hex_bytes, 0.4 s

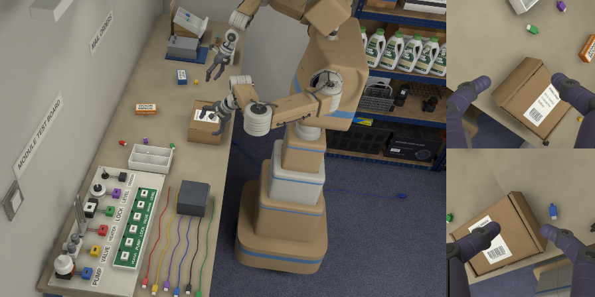R 47 1237 1731, -35 93 -13, 60 33 73, 45, tips 0 -31 146, 0 30 146. L 37 1235 1394, -45 86 22, -64 -48 60, 69, tips 0 44 146, 0 -43 147. Base. Camera 1428, 6 70 71, 100 -8 0

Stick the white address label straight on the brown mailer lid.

82382B7E280381F7F7A65800800800800800800800800800800800800721800800800800800800800800800
